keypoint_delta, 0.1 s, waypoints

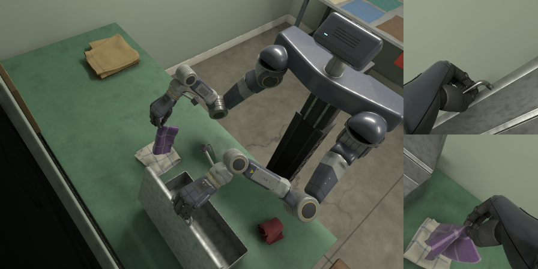R -75 979 758, -6 100 -4, -77 -7 -63, 0, tips 14 47 122, 22 57 126, 4 56 124, -13 52 122, -27 54 110. L 16 900 361, -35 90 -26, 72 44 54, 0, tips 14 -49 121, 22 -53 124, 4 -52 123, -13 -50 122, -28 -57 109. Base. Camera 2041, 8 80 59, 100 -10 0

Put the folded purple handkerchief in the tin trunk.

R500500500t504521489i499484494m500494498r500500500l500500500 L487499490495498497495497498t504481490i498513494m501503499r500498500l501501500 B500499500
